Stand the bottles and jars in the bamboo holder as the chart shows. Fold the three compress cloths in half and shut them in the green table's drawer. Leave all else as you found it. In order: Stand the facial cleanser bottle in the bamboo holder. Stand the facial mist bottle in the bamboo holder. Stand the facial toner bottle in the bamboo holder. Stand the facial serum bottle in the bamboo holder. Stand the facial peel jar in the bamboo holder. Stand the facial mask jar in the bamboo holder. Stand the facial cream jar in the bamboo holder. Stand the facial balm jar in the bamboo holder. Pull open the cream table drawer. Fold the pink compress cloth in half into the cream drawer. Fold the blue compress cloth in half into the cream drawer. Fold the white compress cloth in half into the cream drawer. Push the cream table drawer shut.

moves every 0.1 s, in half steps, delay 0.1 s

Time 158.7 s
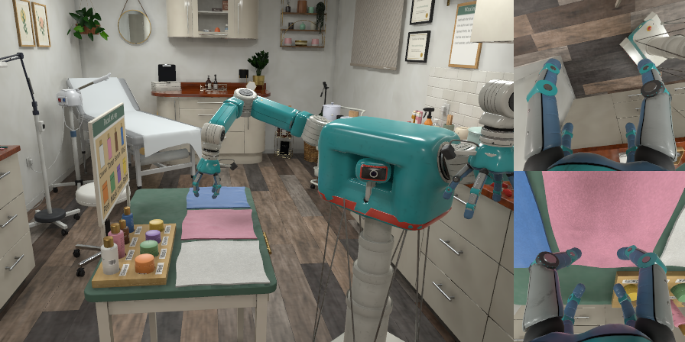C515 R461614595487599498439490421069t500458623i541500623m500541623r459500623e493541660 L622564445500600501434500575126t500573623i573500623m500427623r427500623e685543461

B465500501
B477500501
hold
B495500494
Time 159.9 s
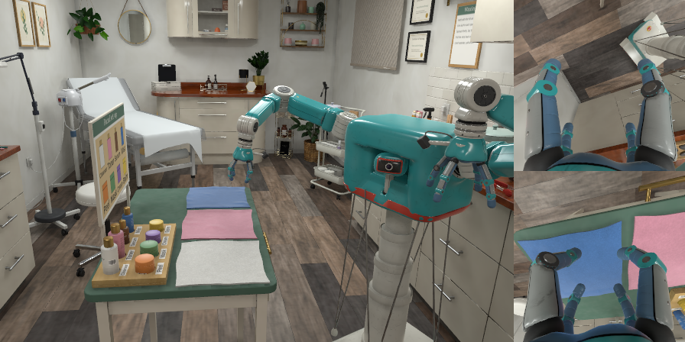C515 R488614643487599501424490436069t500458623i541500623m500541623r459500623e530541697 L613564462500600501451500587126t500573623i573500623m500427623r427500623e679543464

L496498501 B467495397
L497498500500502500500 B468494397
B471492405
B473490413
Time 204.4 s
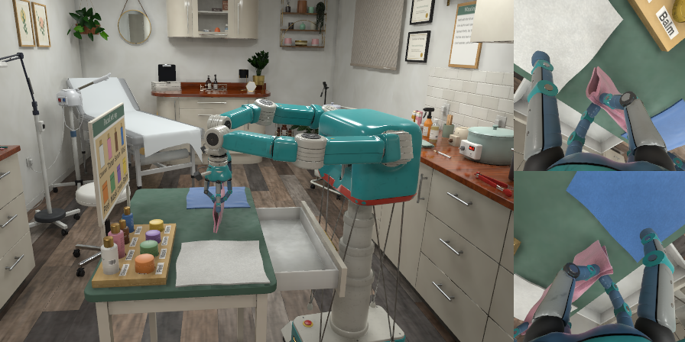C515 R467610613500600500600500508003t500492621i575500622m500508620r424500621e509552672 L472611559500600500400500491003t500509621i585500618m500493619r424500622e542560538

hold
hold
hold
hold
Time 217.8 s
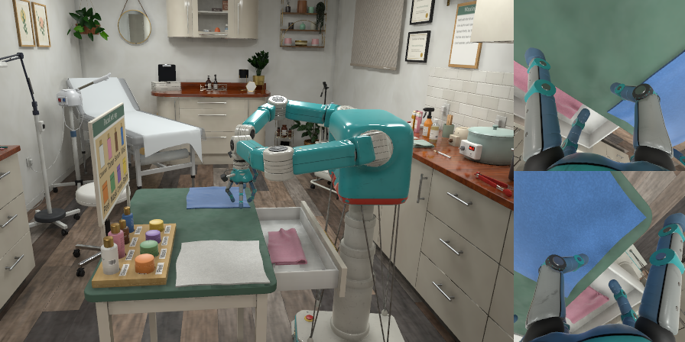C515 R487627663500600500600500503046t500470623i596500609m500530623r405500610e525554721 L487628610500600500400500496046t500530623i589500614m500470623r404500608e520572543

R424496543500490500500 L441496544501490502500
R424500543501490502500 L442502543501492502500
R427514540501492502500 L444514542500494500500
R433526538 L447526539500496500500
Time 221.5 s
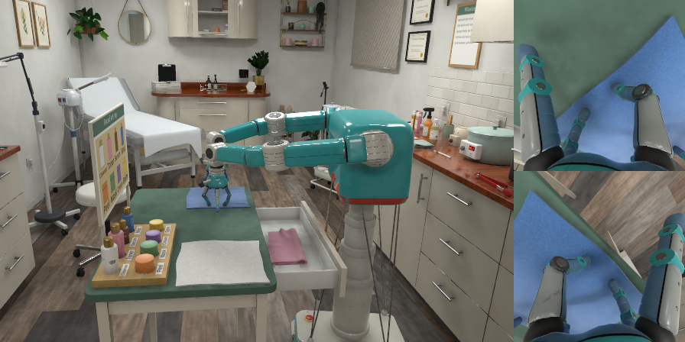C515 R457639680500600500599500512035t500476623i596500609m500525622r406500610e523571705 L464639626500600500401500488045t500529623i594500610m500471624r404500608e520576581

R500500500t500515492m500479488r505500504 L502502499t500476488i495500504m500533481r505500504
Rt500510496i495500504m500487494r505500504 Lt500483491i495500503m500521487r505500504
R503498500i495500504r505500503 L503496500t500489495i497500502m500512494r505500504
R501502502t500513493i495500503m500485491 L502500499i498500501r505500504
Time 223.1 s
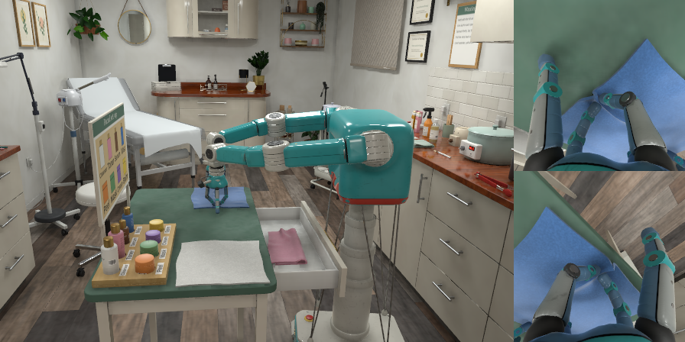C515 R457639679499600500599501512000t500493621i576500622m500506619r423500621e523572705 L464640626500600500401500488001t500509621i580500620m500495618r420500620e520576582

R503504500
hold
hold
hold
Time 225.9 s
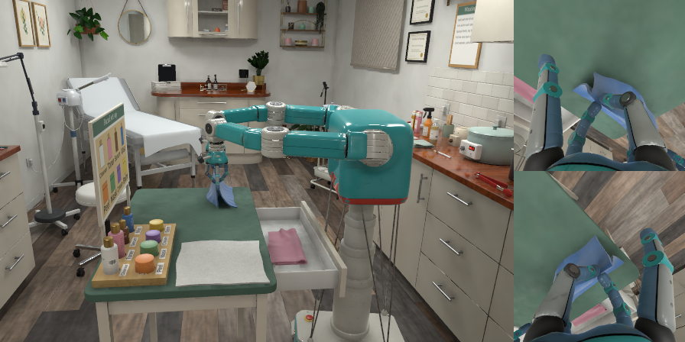C515 R457614680500600500599500512000t500492621i576500622m500506619r425500622e523558709 L464615626500600500401500488001t500509621i580500620m500495618r425500622e518563578

R503474500m500477481 L503472500
R502480499 L502480499
R503486500 L502486499
R503492500
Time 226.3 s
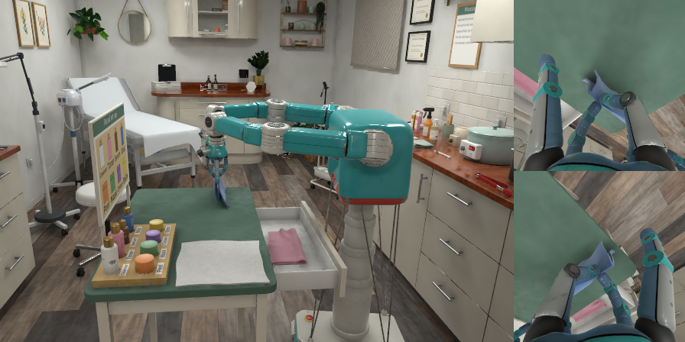C515 R456609680500600500599500512000t500492621i576500622m500506619r425500622e523556708 L464609626500600500401500488001t500509621i580500620m500495618r425500622e518560578

hold
hold
hold
hold
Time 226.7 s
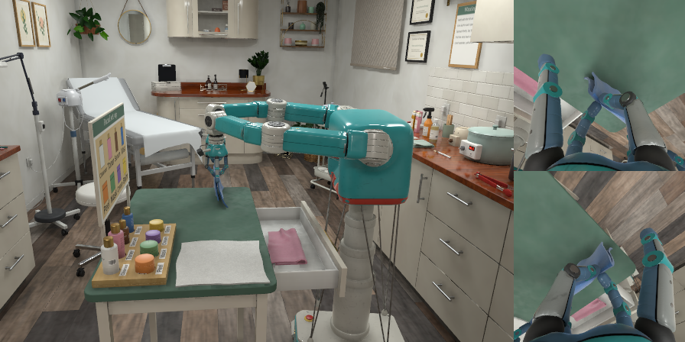C515 R457608680500600500599500512000t500492621i576500622m500506619r425500622e523555708 L464609626500600500401500488001t500509621i580500620m500495618r425500622e518559578

hold
hold
hold
hold
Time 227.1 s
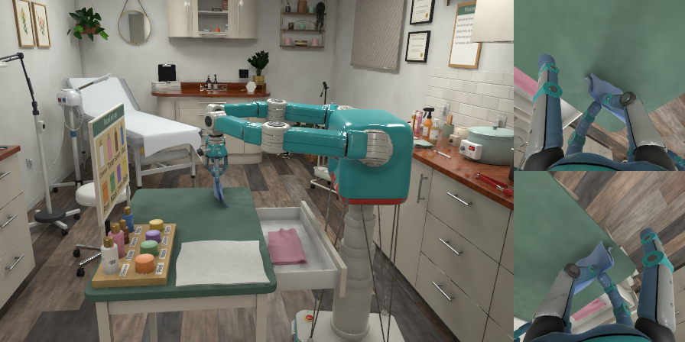C515 R457608680500600500599500512000t500492621i576500622m500506619r425500622e523555708 L464609626500600500401500488001t500509621i580500620m500495618r425500622e518559578

hold
hold
hold
hold
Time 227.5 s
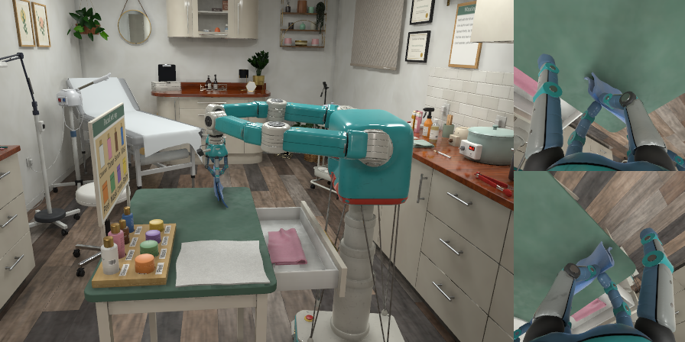C515 R457608680500600500599500512000t500492621i576500622m500506619r425500622e523555708 L464609626500600500401500488001t500509621i581500620m500495618r425500622e518559578

hold
hold
hold
hold
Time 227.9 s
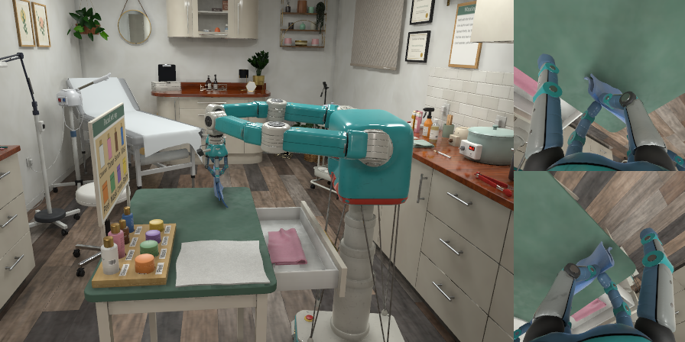C515 R457608680500600500599500512000t500492621i576500622m500506619r425500622e523555708 L464609626500600500401500488001t500509621i581500620m500495618r425500622e518559578

hold
hold
hold
R505486496500498500500 L506486498
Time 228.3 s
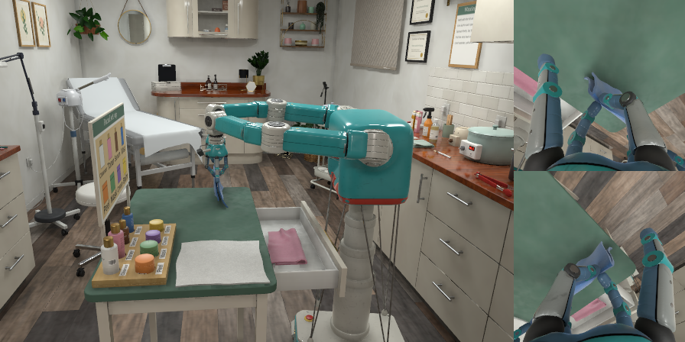C515 R457608680500600500599500512000t500492621i576500622m500506619r425500622e523555708 L464609626500600500401500488001t500509621i581500620m500495618r425500622e518559578

R509476492 L509478492
R515474487e504480507 L515476487
R520478483 L520480483
R529484476 L528484474498500501500
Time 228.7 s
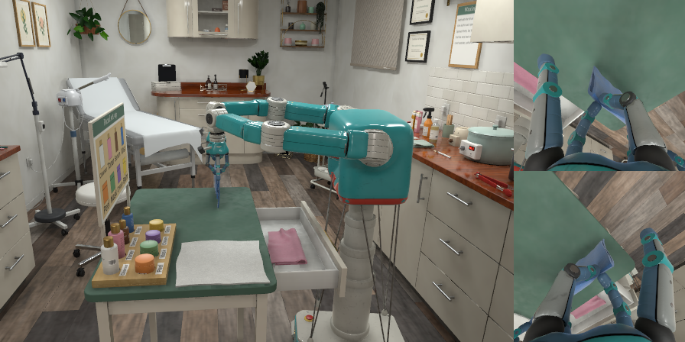C515 R458605678500600500599500513000t500492621i576500622m500506619r425500622e523553709 L465606625500600500401500488001t500509621i581500620m500495618r425500622e518558575

R539488465 L537486464500500503500
R550490450500500503500 L550490448500500503500
R559490437498500504500 L560492434500500503500
R566492432498500504500e504484507 L564494430500500503500
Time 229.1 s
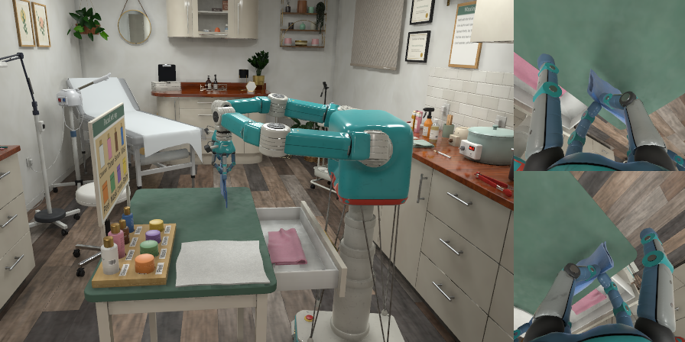C515 R467603669499600500599501513000t500492621i576500622m500506619r425500622e525549714 L474603615498600500401498488001t500509621i581500620m500495618r425500622e518558554

R567494431500500503500e503480495 L564496430500500503500
R566496426500500503500 L563496426500500503500
R567496421500502503500 L563498419498502501500
R567498418500502503500 L563498416498502501500
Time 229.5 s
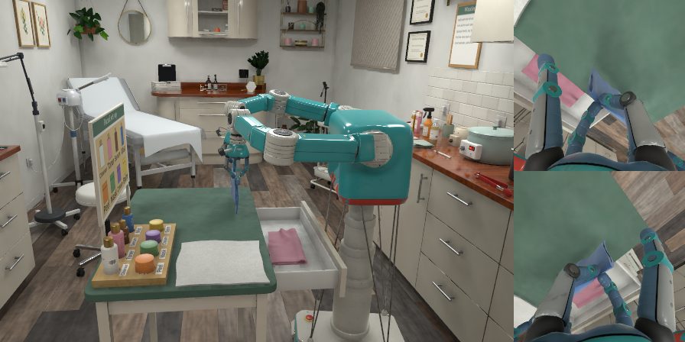C515 R479602655496600500599504513000t500492621i576500622m500506619r425500622e525546712 L486603602495600500401495488001t500509621i581500620m500495618r425500622e522558538

R567498415500502503500 L564500415500502503500
R566500416500502503500 L561500415500502503500
R561500420e502492446 L557502418498502501500
R555504428498500501500e503490445 L552506428498500501500
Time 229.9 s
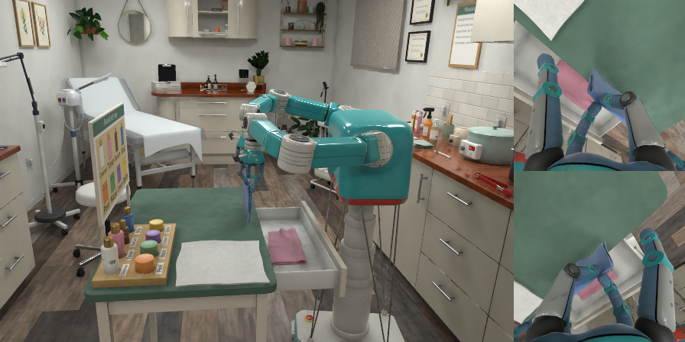C515 R494603635494600500599506511000t500492621i576500622m500505619r425500622e525544700 L500604581493600500401493489001t500509621i581500620m500495618r425500622e535558514

R550512435500500503500m500477482 L547510435498500501500
R543518443498500504500 L542516441498500501500
R535524452 L535524452498500501500
R524532467498500501500 L526532468500500503500
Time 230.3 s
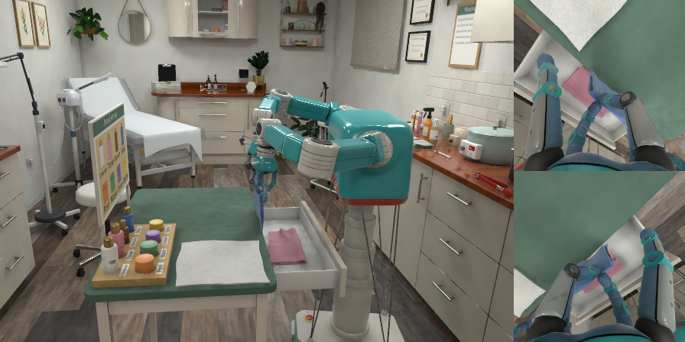C515 R503605622492600499599508511000t500492621i576500622m500505619r425500622e525544692 L508606569492600499401492489001t500509621i581500620m500495618r425500622e545557504

R515542480500500503500 L516542479
R511550488 L510550487498500501500
R510554494 L508554494498500501500
R509554498500500503500 L506554498500500503500
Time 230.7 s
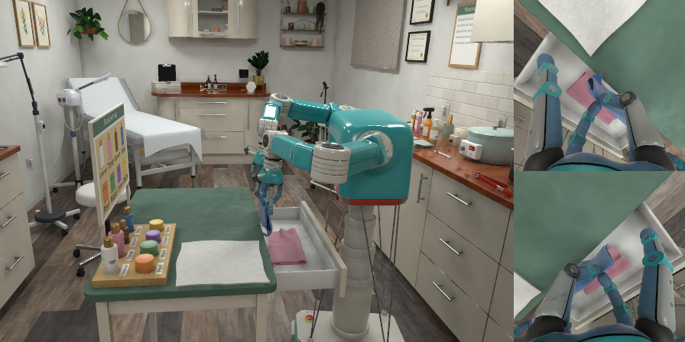C515 R506614617490600499599510511000t500492621i576500622m500505619r425500622e525549687 L512615564490600499401490490001t500509621i581500620m500495618r425500622e551560500

R506552500498500504500e498520494 L504552499
R506548500e496520495 L506548500500500503500
R506544500 L506546500
R508540501 L508540501
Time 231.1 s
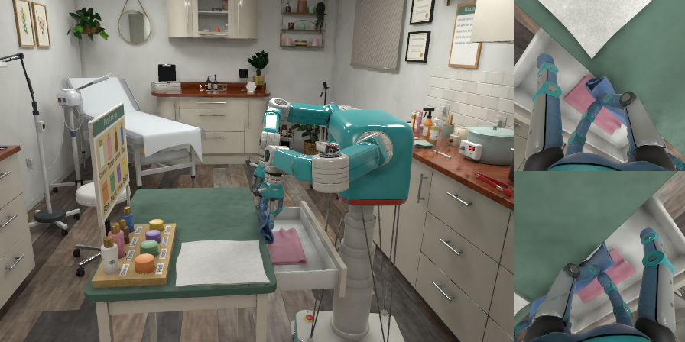C515 R508626617489599499599511511000t500492621i575500622m500505619r425500622e525554686 L513627563489599499401489490001t500509621i581500620m500495618r425500622e551566499

R514534501 L514534501
R524526504500500503500 L524526504500500503500
R534522506 L532522504
R539520506500500503500 L539520503500500503500
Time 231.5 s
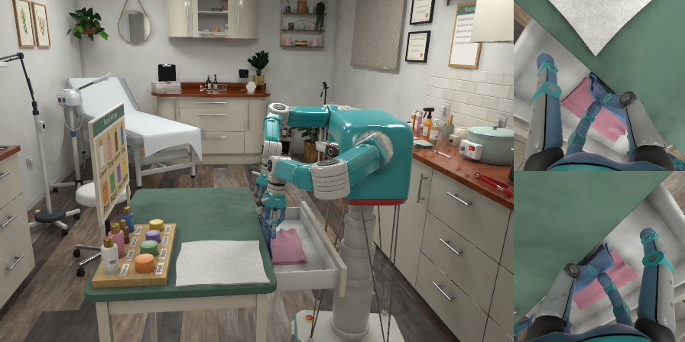C515 R511635617488599499599512511000t500492621i575500622m500505619r425500622e524559686 L517636564487599499401487490001t500509621i581500620m500495618r425500622e552571499

R544518505500500503500 L542520504500498503500
R544520505500500503500 L542522504500498503500
R541524505 L541524505500500503500t500480486
R539526506500500503500 L538526505500500503500
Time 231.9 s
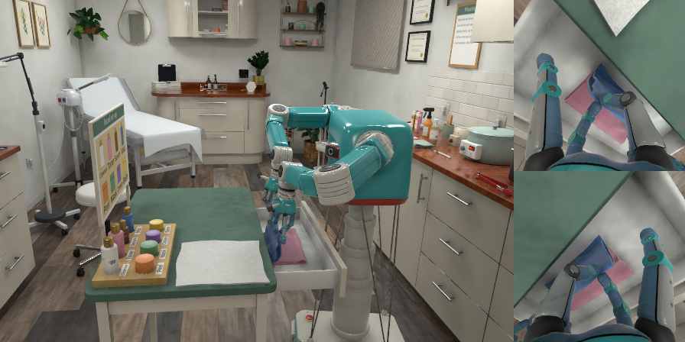C515 R519639618486599498598514511000t500492621i575500622m500505619r425500622e524560686 L524640565486599498402486489001t500509621i581500620m500495618r425500622e554573498

R538526508 L538526505500500503500
R535526505e502508490 L535526505
R531524503500500503500 L531526506500500503500e522554498
R527522504 L526524507500502503500e550604500
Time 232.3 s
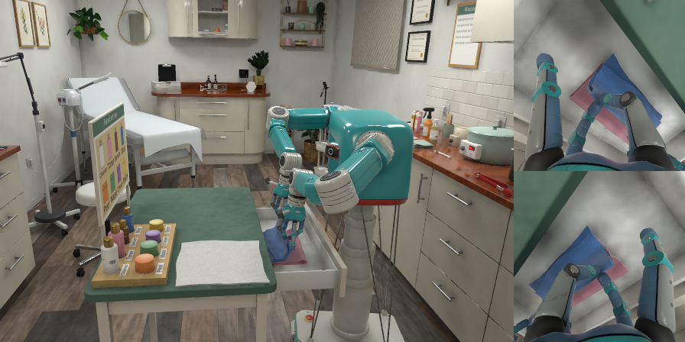C515 R527645619485599498598515511000t500492621i575500622m500505619r425500622e524563685 L532646566484599499402484490001t500509621i582500620m500495618r424500622e556578497

R524520504 L523522502e580644508
R521518503 L520518502500500503500e594650525
R523518502 L522520498498498501500e597636538
R524522504 L524524498e583598537
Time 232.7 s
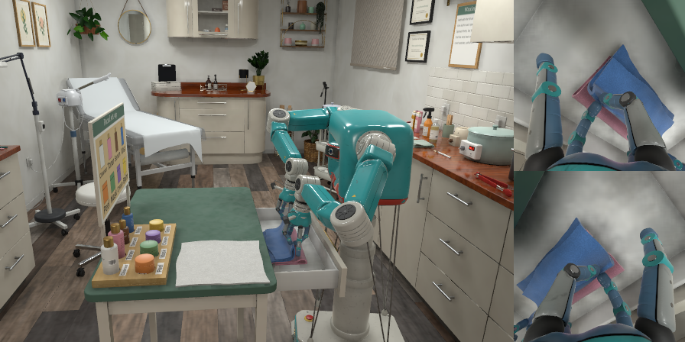C515 R532651620483599498598517511000t500492621i575500622m500505619r425500622e525566683 L537652567482598499402482490001t500509622i582500620m500495618r424500622e575611502

R524526504 L526528499e563558525
R522526505 L523526502e540528511
R521524503 L520524502
R517522501 L517522501
